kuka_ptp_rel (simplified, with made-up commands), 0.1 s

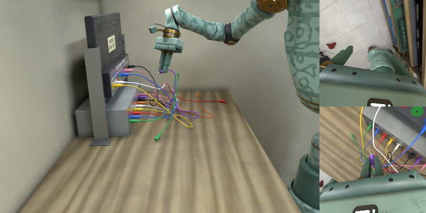R joints -41 44 65 117 104 -107 24, 247 -591 994, 37 -4 -93, -11 -99 0, 11. L joints 29 -13 13 99 56 -165 59, 461 242 885, 0 0 -100, 0 -100 0, 110. Torso joints 371. Base. Camera 1176 181 1230, -72 -62 -31, -64 77 -5

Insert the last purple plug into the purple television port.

R: PTP_REL {A1 0.63, A2 0.84, A3 0.18, A4 -3.32, A5 -2.96, A6 0.81, A7 4.32}
R: GRIP(0.0)
L: PTP_REL {A1 -0.06, A2 0.15, A3 -0.13, A4 -0.09, A5 0.03, A6 0.21, A7 -0.01}
